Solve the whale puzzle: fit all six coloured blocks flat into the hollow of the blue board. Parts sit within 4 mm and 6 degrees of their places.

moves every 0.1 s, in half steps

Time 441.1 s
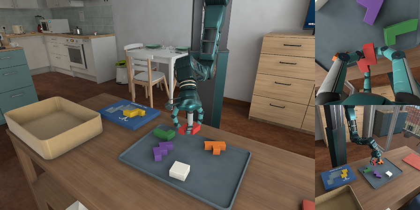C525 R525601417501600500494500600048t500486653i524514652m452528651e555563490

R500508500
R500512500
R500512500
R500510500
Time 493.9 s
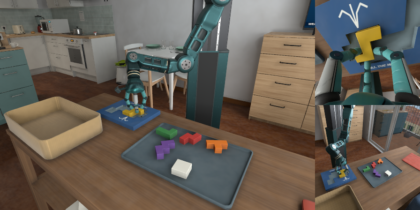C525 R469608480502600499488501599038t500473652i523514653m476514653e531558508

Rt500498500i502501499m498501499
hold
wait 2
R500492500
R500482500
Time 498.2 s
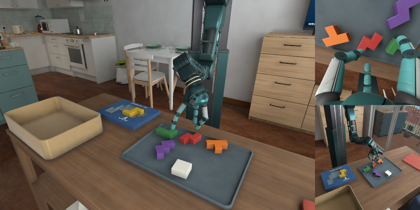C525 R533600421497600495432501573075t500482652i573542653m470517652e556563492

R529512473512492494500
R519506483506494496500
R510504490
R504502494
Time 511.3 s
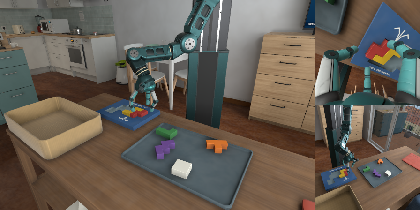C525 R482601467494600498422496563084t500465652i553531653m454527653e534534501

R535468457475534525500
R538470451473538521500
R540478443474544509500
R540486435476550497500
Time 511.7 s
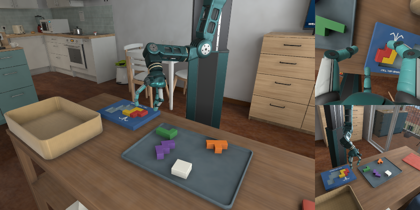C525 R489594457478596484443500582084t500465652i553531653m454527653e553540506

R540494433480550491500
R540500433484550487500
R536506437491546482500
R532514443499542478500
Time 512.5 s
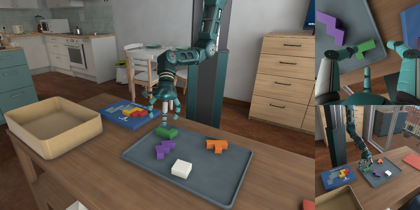C525 R503599432495600494505506600084t500465652i553531653m454527653e554540499

R511514482510516490500
R508510488504510494500
R504506494502504498500
R502502496502502500500
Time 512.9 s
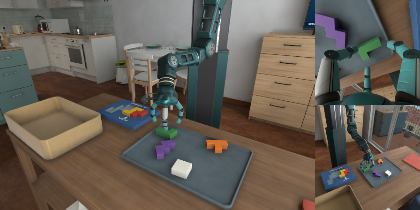C525 R505602429500600500513500599084t500465652i553531653m454527653e552538495

hold
hold
hold
R500508500
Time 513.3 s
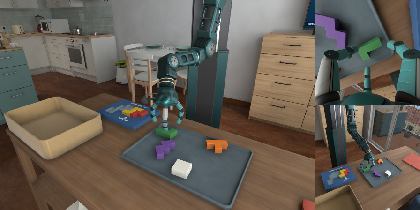C525 R505602429500600500514500599084t500465652i553531653m454527653e552538495

R500518500
R500526498
R500530500
R500526500
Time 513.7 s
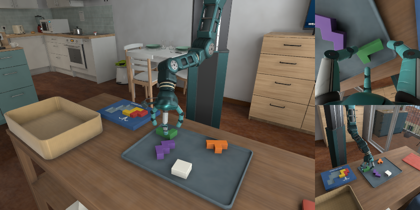C525 R505607429500600500514500599084t500465652i553531653m454527653e552538494

R500522500
R500514500
R500508500
hold
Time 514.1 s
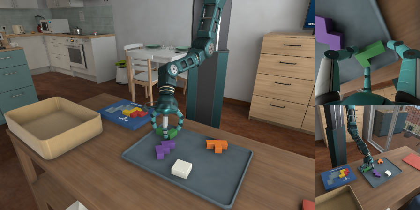C525 R505610429500600500514500599084t500465652i553531653m454527653e551538494

hold
hold
Rt500510500i492495500m508496500
hold
hold
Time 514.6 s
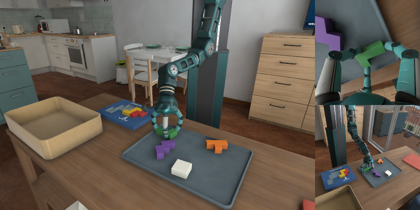C525 R505611429500600500514500599070t500473653i547527653m459524653e551538494

hold
Rt500504500i496498500m505497500
Rt500506499i495497499m507496499
Rt500507499i493496499m509495499
Rt500508498i492495499m511494498
Rt500508497i491495499m512493497
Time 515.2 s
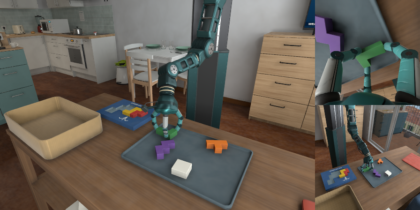C525 R505610429500600500514500599067t500474653i546526652m460523653e551538494

Rt500508496i491495500m514492497
hold
hold
R500494500
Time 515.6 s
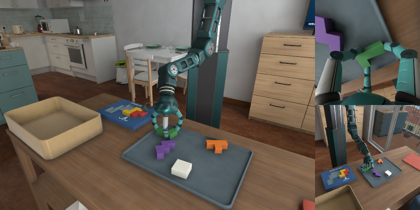C525 R505611429500600500514500599067t500474652i546526653m460523652e551538494

R500486500
R500474500
R500466500
R500468500500500498500
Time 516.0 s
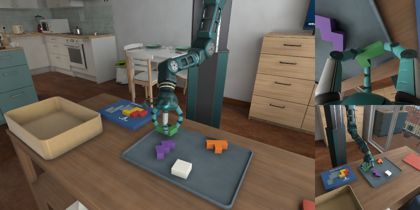C525 R505606429500600500514500599067t500474652i546526653m460523652e552538495

R500476500
R500486500
R500494500
hold
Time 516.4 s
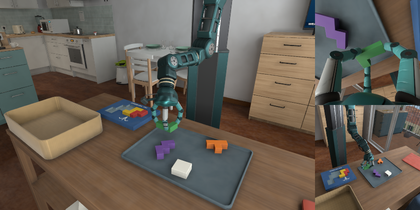C525 R505602429501600500514500599067t500474652i546526653m460523652e552538495

hold
hold
R492494504498490502500
R484488511496478506500
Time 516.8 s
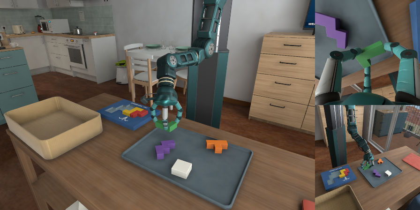C525 R504601430499600499509501600067t500474652i546526653m460523652e552538495

R473480519492464510500
R465476525490450514500
R459472527491444518500
R457474529493442522500
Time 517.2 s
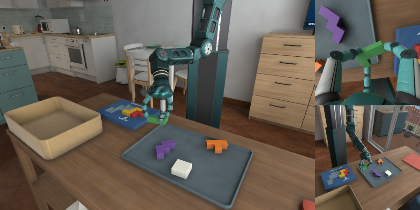C525 R496596435489599490472506596067t500474652i546526653m460523652e550538498

R457480529495442522500
R457484527497442522500
R457490527501442524500
R457494527505442524500
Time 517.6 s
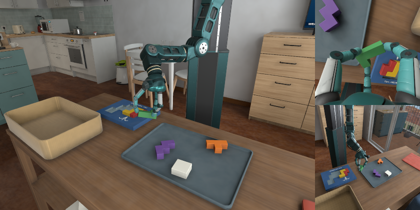C525 R487593441478596482434499575067t500474652i546526653m460523652e545537498

R459498529511442520500
R457500527515440518500
R457502527517442515500
R459502529519442515500
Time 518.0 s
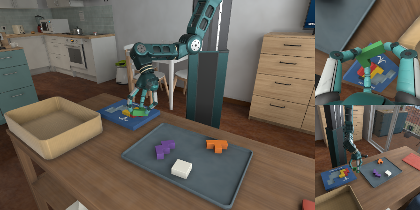C525 R477593447474595481409483539067t500474652i546526653m460523652e536533496

R461502529521442515500
R465500531520442513500
R467500533520442513500
R469500533520442513500
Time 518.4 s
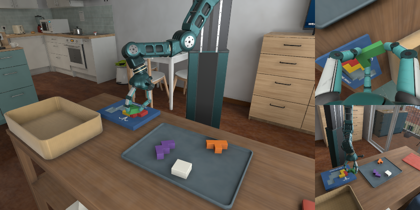C525 R470594454472595483405471494067t500474652i546526653m460523652e528529493

R473502535522442513500
R477502537522442511500
R483502539522442509500
R489502542522442505500
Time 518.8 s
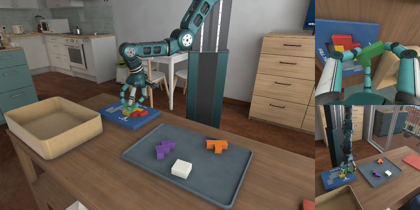C525 R465594462472595486419469450067t500474652i546526653m460523652e526527491

R495506546522442499500
R500508550524442495500
R506510552522442489500
R512512552522444485500
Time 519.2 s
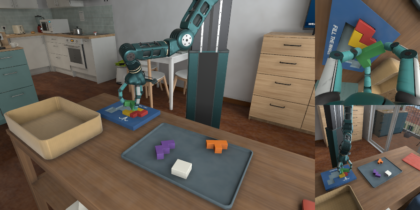C525 R466596473483598491447483417067t500474652i546526653m460523652e525527492

R516516554517444483500
R518518555515444483500
R516518548512452486500
R513514536508464490500
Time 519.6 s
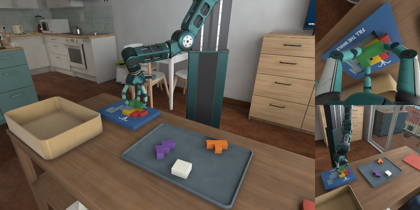C525 R469600484497600497481496402067t500474652i546526653m460523652e527529495

R509510524506476494500
R507506516504484496500
R504504508502492498500
R502502504502496500500
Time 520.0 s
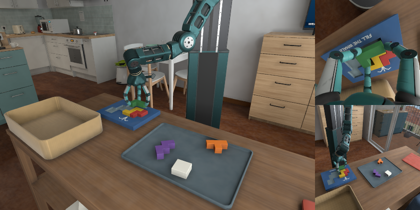C525 R470601487500600499491499400067t500474652i546526653m460523652e529530496

hold
hold
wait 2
R500502500
R500506500
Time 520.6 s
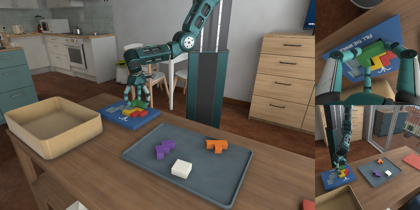C525 R471602487499600499492499400067t500474652i546526653m460523652e529530496

R500508500
R500510498
R500510496
R498510496
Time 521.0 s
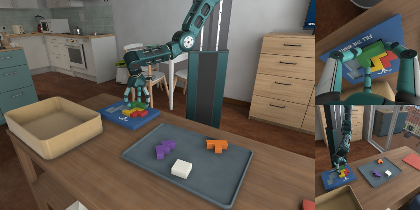C525 R470604487500600499492499400067t500474652i546526653m460523652e528530495

R498510496
R498510496
R498508498
R500508500
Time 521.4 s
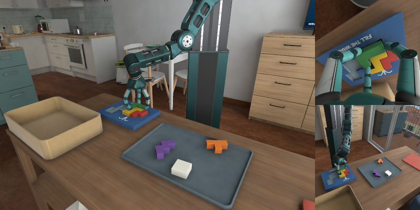C525 R470606486500600499492499400067t500474652i546526653m460523652e527529495

R500508500
R502510500
R504508500
R504506502
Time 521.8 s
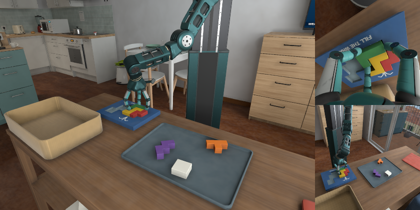C525 R470608486499600499492499400067t500474652i546526653m460523652e526528494

R504504502
R504502502
hold
hold
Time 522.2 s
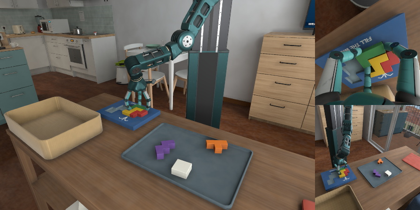C525 R471608487499600499492499400067t500474652i545526653m460523652e527529495

hold
Rt500490500i506503500m492505500
Rt500485500i509505500m487507500
Rt500481499i511506500m483510499
R500500500t500495500i504502500m493504499
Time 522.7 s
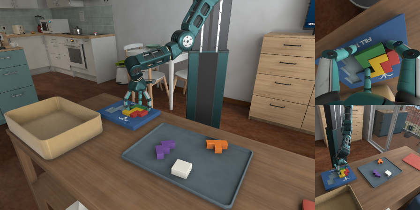C525 R471608487500600499492499400094t500458652i554531653m447530652e527529495

Rt500505500i498499500m503498500
Rt500509501m508495501
Ri497498500
Rt500503500m504498500
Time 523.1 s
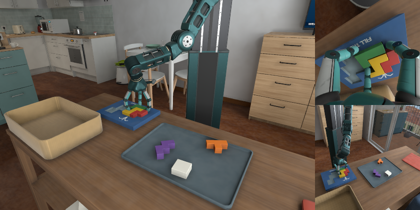C525 R471608487499600499492499400081t500466653i551529653m454527653e527529495

hold
hold
R500490500
R500480500
R502476500
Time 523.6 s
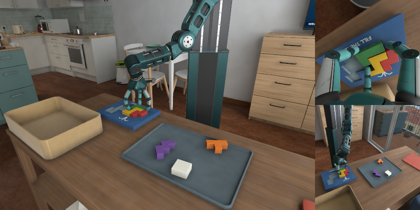C525 R471606487499600499492499400080t500467652i551529653m455526653e528529495

R502478500
R500486500
hold
R500500500
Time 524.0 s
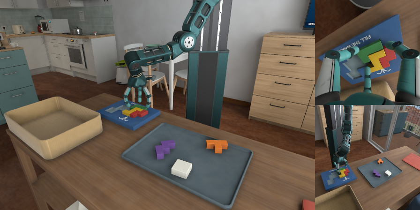C525 R471603487499600499492499400080t500467652i551529653m455526653e529530495

hold
Ri496498500m508495500
Rm515491500
hold
hold
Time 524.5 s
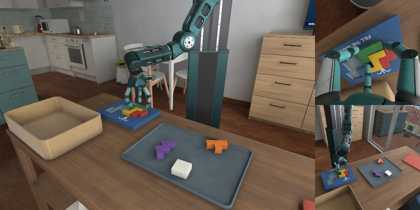C525 R471603487499600499492499400068t500467652i547527653m466520653e529530495

hold
hold
hold
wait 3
R503494480498506502500
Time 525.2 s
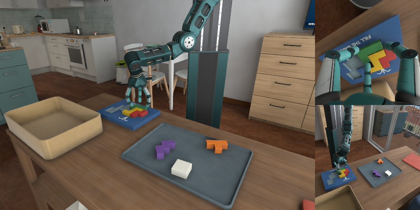C525 R471603486499600499491499400065t500467652i547527653m470518653e529530495

R509488458494514506500
R516480429490520514500
R523476409489528518500
R527476399483530519500
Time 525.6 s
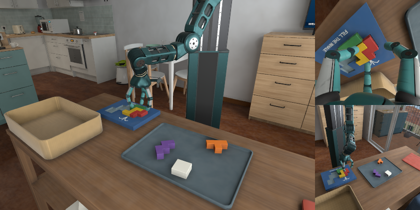C525 R475599470487599493475490404065t500467652i547527653m470518653e533531492

R529480397479530517500
R529486397476532515500
R531488399476532509500
R537492401478532501500
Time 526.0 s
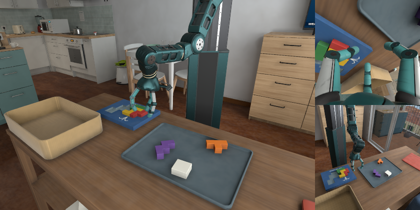C525 R481596448475595482455472415065t500467652i547527653m470518653e537532487

R545494402478534495500
R557498408480536489500
R567500416481538485500
R578500427483538483500
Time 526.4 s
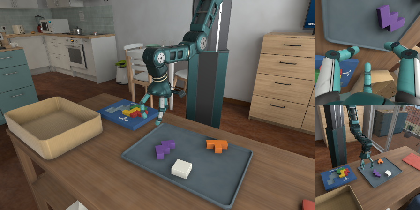C525 R494595428477594476432466435065t500467652i547527653m470518653e539530481

R588500439485538480500
R596502451487536478500
R601504459489534478500
R601506465495534478500
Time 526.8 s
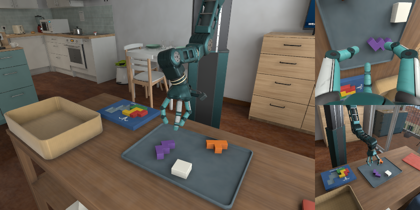C525 R515596418484595474413474458065t500467652i547527653m470518653e545532480

R601508467501534478500
R603512469507534478500
R603514469513536478500
R603516467519536479500
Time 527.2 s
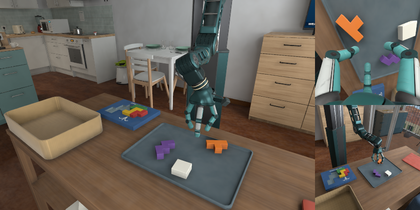C525 R538598411493599485402490481065t500467652i547527653m470518653e551532477

R599518469521534483500
R583516475518528489500
R563514482514522492500
R542508489508516494500
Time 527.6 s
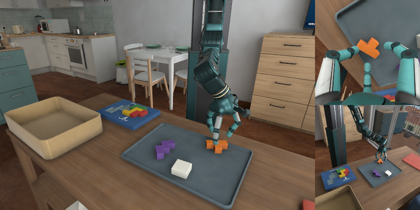C525 R554602407499600499400499500065t500467652i547527653m470518653e555529470

R524504493504510496500
R512502496
R506502498500502500500
hold
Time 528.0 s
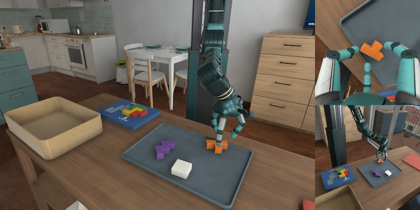C525 R557602406500600500400500504065t500467652i547527653m470518653e556529469

hold
hold
R500508500
R500518500
R502524500
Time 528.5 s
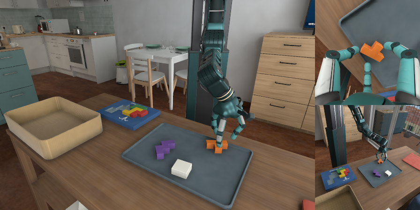C525 R557604406500600500400500504065t500467652i547527653m470518653e556528468

R502528500
R500528500
R500522500
R500514500
